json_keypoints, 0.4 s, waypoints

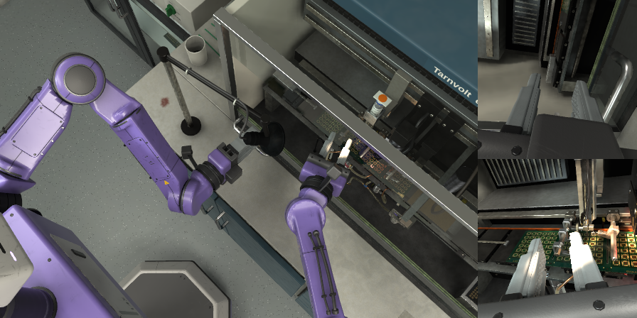R 688 -113 159, 92 31 -22, 31 -95 -2, 30. L 562 41 147, 99 0 -14, -14 0 -99, 38. Camera 289 -267 1173, 20 27 -94, 71 -71 -6
{"right": {"points": [577.4, -150.3, 186.3, 680.7, -89.8, 159.7, 696.2, -137.2, 159.0]}, "left": {"points": [443.0, 41.6, 163.8, 557.7, 41.1, 118.3, 565.8, 41.3, 175.8]}}

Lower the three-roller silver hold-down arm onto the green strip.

{"right": {"points": [508.3, -185.8, 194.7, 609.4, -118.8, 168.4, 629.2, -179.1, 167.4]}, "left": {"points": [442.5, 41.3, 164.1, 557.3, 40.8, 118.6, 565.4, 41.1, 176.2]}}
